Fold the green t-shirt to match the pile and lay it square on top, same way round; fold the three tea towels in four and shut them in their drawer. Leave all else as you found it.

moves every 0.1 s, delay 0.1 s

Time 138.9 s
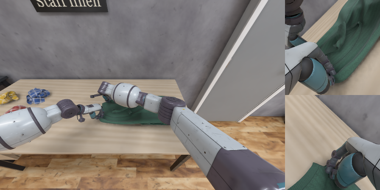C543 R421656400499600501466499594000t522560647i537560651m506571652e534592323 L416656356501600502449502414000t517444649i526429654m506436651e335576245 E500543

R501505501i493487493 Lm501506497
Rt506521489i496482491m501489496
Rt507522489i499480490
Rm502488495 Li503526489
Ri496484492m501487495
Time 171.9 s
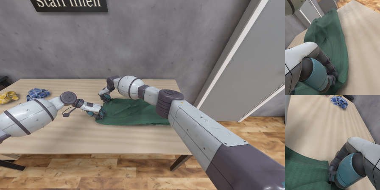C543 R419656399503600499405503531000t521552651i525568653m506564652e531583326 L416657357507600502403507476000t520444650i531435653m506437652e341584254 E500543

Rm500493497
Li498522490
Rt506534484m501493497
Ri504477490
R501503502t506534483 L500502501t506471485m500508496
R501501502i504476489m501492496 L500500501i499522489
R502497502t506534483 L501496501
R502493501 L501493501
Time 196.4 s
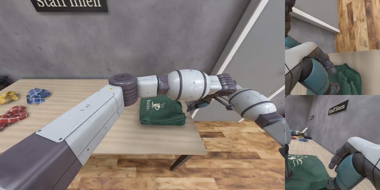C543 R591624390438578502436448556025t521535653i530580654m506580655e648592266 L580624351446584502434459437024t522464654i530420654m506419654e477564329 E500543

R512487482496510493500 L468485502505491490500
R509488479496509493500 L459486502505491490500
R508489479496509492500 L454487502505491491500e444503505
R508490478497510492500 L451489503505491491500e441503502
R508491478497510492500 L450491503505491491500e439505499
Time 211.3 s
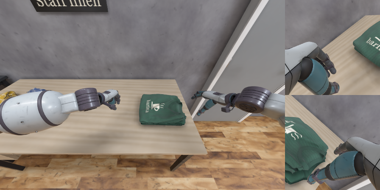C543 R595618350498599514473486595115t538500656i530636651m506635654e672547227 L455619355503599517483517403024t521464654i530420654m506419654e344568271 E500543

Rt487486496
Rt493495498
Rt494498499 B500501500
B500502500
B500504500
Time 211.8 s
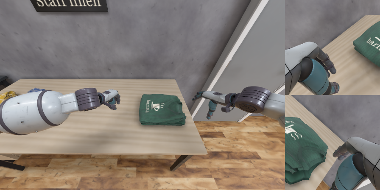C543 R595618350498599514474486595119t522486652i530629654m506630655e671547227 L455619355503599517483517403024t521464654i530420654m506419654e343568271 E500543

B500506500
B499507500
B499509500
B499511500
B499512500
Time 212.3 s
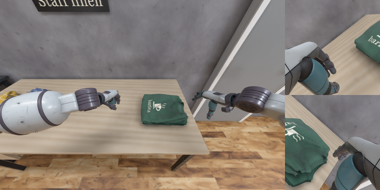C543 R595618351498599514474486595119t522486652i530629654m506630655e671547227 L455619355503599517483517403024t521464654i530420654m506419654e343568271 E500543

B499514500
B499515500
B499517500
B499518500
B499520500
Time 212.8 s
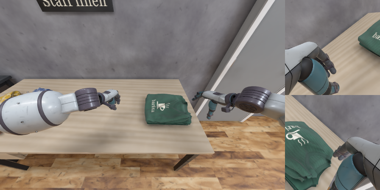C543 R595618350498599514474486595119t522486652i530629654m506630655e671547227 L455619355503599517483517403024t521464654i530420654m506419654e343568271 E500543

B499521500
B498523500
B498524500
B498525500
B498527500
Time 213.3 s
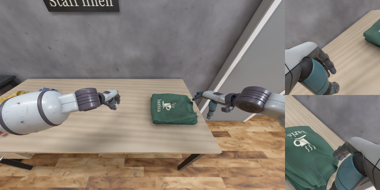C543 R595618351498599514474486595119t522486652i530629654m506630655e672547227 L455619355503599517483517403024t521464654i530420654m506419654e344568271 E500543

B498528500
B498529500
B498530500
B498532499
B498533499
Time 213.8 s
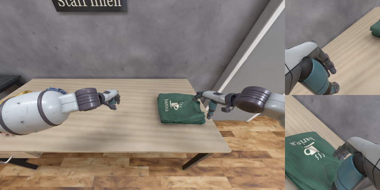C543 R595619350498599514474486595119t522486652i530629654m506630655e671547227 L455619355503599517483517403024t521464654i530420654m506419654e343568271 E500543

B498534500
B498534500
B498535500
B497536500
B497537500
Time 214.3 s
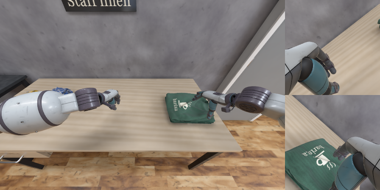C543 R595619350498599514474486595119t522486652i530629654m506630655e671547227 L455619355503599517483517403024t521464654i530420654m506419654e343568271 E500543

B497538500
B498539500
B498539500
B497540500
B497540500
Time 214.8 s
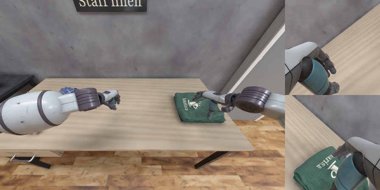C543 R595619350498599514474486595119t522486652i530629654m506630655e672547227 L455619355503599517483517403024t521464654i530420654m506419654e344568271 E500543

B497540500
B497541500
B497541500
B498541500
B498542500
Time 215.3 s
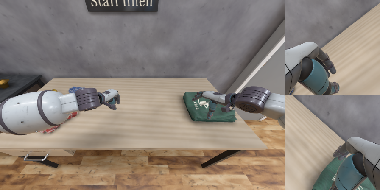C543 R595618351498599514474486595119t522486652i530629654m506630655e672547227 L455619355503599517483517403024t521464654i530420654m506419654e344568271 E500543

B497542499
B497542499
B497541500
B497541500
B497541500
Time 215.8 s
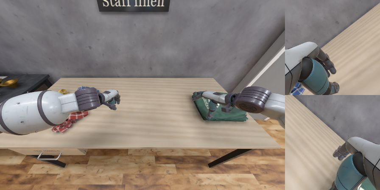C543 R595618351498599514474486595119t522486652i530629654m506630655e672547227 L455619355503599517483517403024t521464654i530420654m506419654e344568271 E500543

B497541500
B497541500
B497541500
B498540500
B498539500
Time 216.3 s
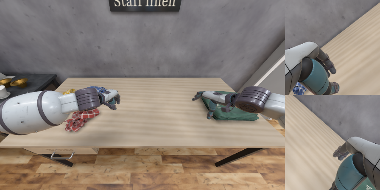C543 R595618351498599514474486595119t522486652i530629654m506630655e672547227 L455619355503599517483517403024t521464654i530420654m506419654e344568271 E500543

B497538500
B497538500
B497538500
B498537500
B498536500
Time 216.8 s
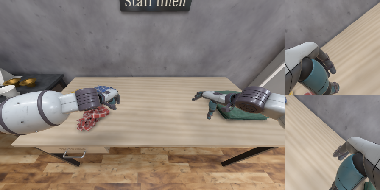C543 R595618351498599514474486595119t522486652i530629654m506630655e672547227 L455619355503599517483517403024t521464654i530420654m506419654e344568271 E500543

B498535500
B497534499
B497533499
B498532500
B498531501
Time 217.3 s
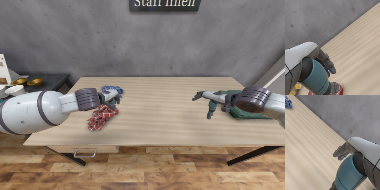C543 R595618351498599514474486595119t522486652i530629654m506630655e672547227 L455619355503599517483517403024t521464654i530420654m506419654e344568271 E500543

B498530500
B498529500
B498527500
B498526500
B499525500
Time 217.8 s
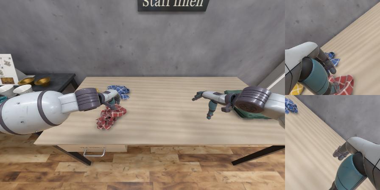C543 R595618351498599514474486595119t522486652i530629654m506630655e672547227 L455619355503599517483517403024t521464654i530420654m506419654e344568271 E500543

B499523500
B499522500
B498521500
B498519500
B499517500
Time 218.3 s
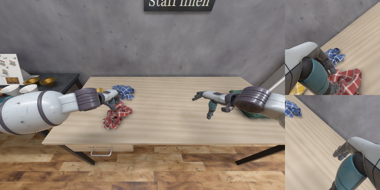C543 R595618350498599514474486595119t522486652i530629654m506630655e672547227 L455619355503599517483517403024t521464654i530420654m506419654e344568271 E500543

B499516499
B499515499
B499513500
B499511501
B499510500
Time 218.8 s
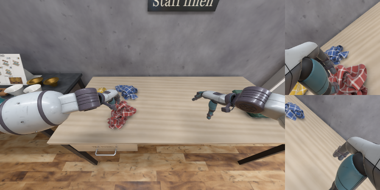C543 R595618350498599514474486595119t522486652i530629654m506630655e672547227 L455619355503599517483517403024t521464654i530420654m506419654e344568271 E500543

B500508500
B500507500
B500505500
B500503500
hold
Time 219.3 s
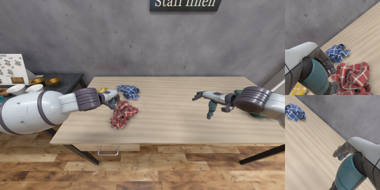C543 R595618350498599514474486595119t522486652i530629654m506630655e672547227 L455619355503599517483517403024t521464654i530420654m506419654e344568271 E500543

hold
hold
hold
hold
hold
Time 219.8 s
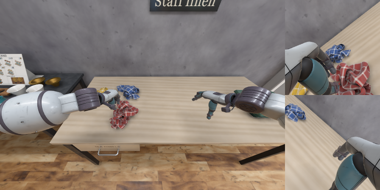C543 R595618350498599514474486595119t522486652i530629654m506630655e671547227 L455619355503599517483517403024t521464654i530420654m506419654e344568271 E500543

hold
hold
hold
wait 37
L502501500500503500500t500502499i500498500m500498500
L503502500500506500500
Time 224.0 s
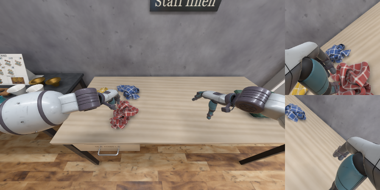C543 R595618350498599514474486595119t522486652i530629654m506630655e672547227 L455619355503599517483517403024t521464653i530420654m506419654e343568271 E500543

L505503500500509500500t500502500
L506503501500511500500
L507505501500513499500
L507506501500514499500
L507507500500514499500
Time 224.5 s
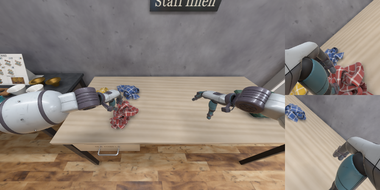C543 R595618350498599514474486595119t522486652i530629654m506630655e671547227 L459621356506599516464517408029t521467653i530418654m506418654e342567269 E500543

L507507500500514499500
L506508500500515499500
L506509501500515500500
L506509501500514500500e500494504
L507509500500514499500
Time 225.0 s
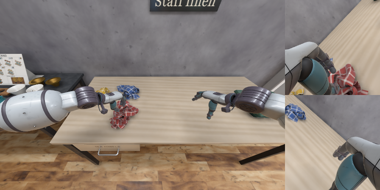C543 R595618350498599514474486595119t522486652i530629654m506630655e672547227 L463625356510599514440517422029t521467653i530418654m506418654e342565270 E500543

L505509501500515499500
L505510501499515499500
L505511500499514500500
L504511501500514500500
L504511501500514500500
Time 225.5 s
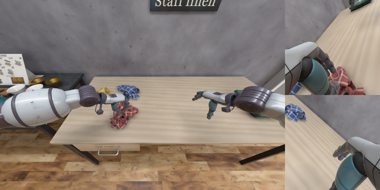C543 R595618350498599514474486595119t522486652i530629654m506630655e672547227 L466631356513599511422517440029t521467653i530418654m506418654e344563273 E500543

L505512500499514501500
L505513501499515501500
L504514501499515501500
L503513500499513501500e508503511
L503512500499511501500e507503510
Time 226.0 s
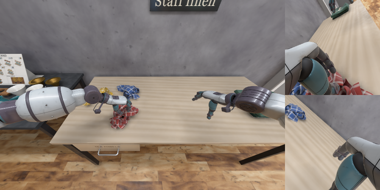C543 R595618350498599514474486595119t522486652i530629654m506630655e672547227 L468637356514599506408515463029t521467653i530418654m506418654e348565279 E500543

L502509501499508501500e506504508
L501507500499506500500e505504505
L500502500500503500500e502501502
L500501500
hold
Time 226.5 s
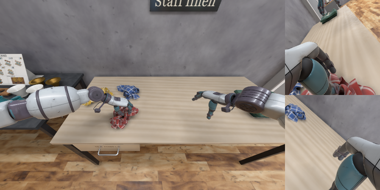C543 R595618350498599514474486595119t522486652i530629654m506630655e672547227 L469641356514599504405514474029t521467653i530418654m506418654e350566281 E500543

hold
hold
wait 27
L500502500
L500503501500501501500
L500505501500502501500
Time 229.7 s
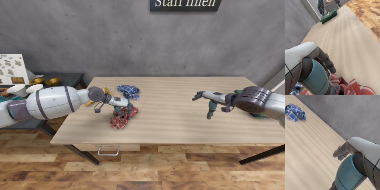C543 R595618350498599514474486595119t522486652i530629654m506630655e672547227 L469642356514599504405514474029t521467653i530418654m506418654e350566282 E500543

L500507501500502501500
L500508501499502501500
L500508501499502502500
L500508502
L500507501500501501500
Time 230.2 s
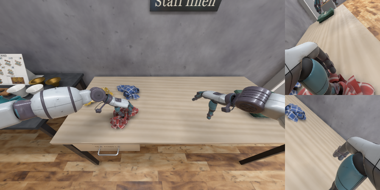C543 R595618350498599514474486595119t522486652i530629654m506630655e672547227 L469646356511599503403511477029t521467653i530418654m506418654e352568284 E500543

L500505501500502501500
L500503500
hold
L500501500
Lt500498500m500501500
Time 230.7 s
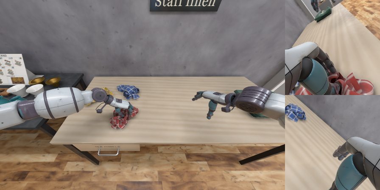C543 R595618350498599514474486595119t522486652i530629654m506630655e672547227 L469648357510599502403510479028t521467653i530418654m506418654e352569284 E500543

Lt500495500i500504500m500504500
Lt500495500
Lt500496500i500504500m500504500
Lt500499500i500499500m500499500
Lt501486496i500508498m500504499
Lt503473490i500517494m501509496
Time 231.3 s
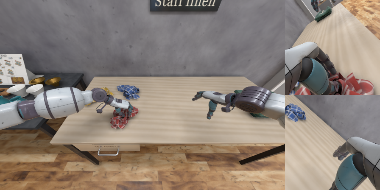C543 R595618350498599514474486595119t522486652i530629654m506630655e672547227 L469648357510599502403510479019t522461653i530421654m506421654e352569284 E500543

Lt504469487i500521493m501511496
Lt503477490i500516494m500509497
Lt503476489i499517494m500508498
Lt503475488i499518492m500508497
Lt503474488i499520492m501508497
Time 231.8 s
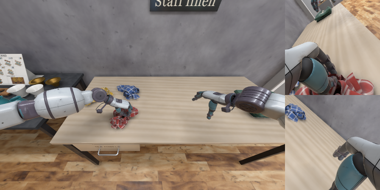C543 R595618350498599514474486595119t522486652i530629654m506630655e672547227 L469648357510599502403510479000t523446649i530429653m506430652e352569284 E500543

Lt503475488i499521491m500507497
Lt503474488
Li499522491
Lm501507498
Lt504473487i501523490
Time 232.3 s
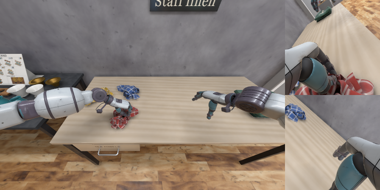C543 R595618350498599514474486595119t522486652i530629654m506630655e672547227 L469648357510599502403510479000t522445650i528429653m505433651e352569284 E500543

Li501524490m501508497
hold
Lt503472486m500508496
Lm500508496
L500498500m501508496
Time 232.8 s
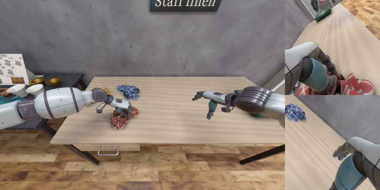C543 R595618350498599514474486595119t522486652i530629654m506630655e672547227 L469648357510599502403510479000t523445650i532429654m505434652e352569284 E500543

L500494500i497525489
L500490500t503472486
L500486500m500509496
L500482500500500499500i491521490
L500480500500498498500
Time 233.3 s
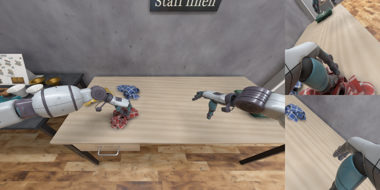C543 R595618350498599514474486595119t522486652i530629654m506630655e672547227 L469642357511599502403511479000t524444650i535431654m505434652e351567284 E500543

L499480500501497496500t503472486i494523489m501509496e493491493
L499480501501496495500t505472486i502526489
L500480501501496495500
L501481501501496495500
L501481502501497495500t506471485
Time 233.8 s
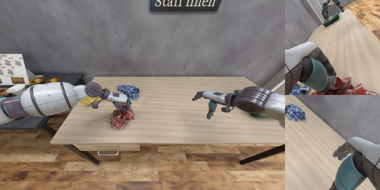C543 R595618350498599514474486595119t522486652i530629654m506630655e672547227 L469631357518598505406519473000t520445650i526429654m505434653e348563280 E500543

L501483502501498495500m502510495
L501486502501498496500
L500490501501498497500
L500494501
L501497501500499499500t506470485
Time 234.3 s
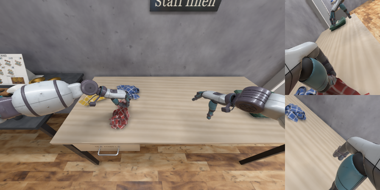C543 R595618350498599514474486595119t522486652i530629654m506630655e672547227 L470624358524597508408525470000t520445650i526429654m505434653e346563277 E500543

L501499500
hold
hold
L500500500
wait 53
L501492500501500499500
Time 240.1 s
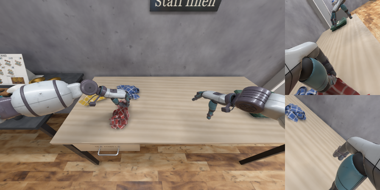C543 R595618350498599514474486595119t522486652i530629654m506630655e672547227 L470624358524597508408526469000t521445650i526429655m505434653e346563277 E500543

L501482499501499498500e496492496
L501472499502498496500e494488494
L502465498502497495500
L503460498502497495500
L503456498502497494500
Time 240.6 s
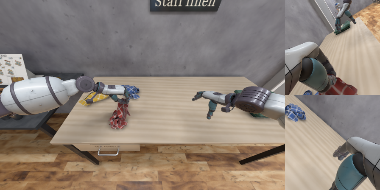C543 R595618350498599514474486595119t522486652i530629654m506630655e672547227 L471611358530595511411532467000t521445650i526429655m505434653e343558274 E500543

L504457498502497494500
L504457498502496494500e494486493
L505456497503496494500i503527488e495486493
L505456498503496493500e494487492
L506457498504496492500
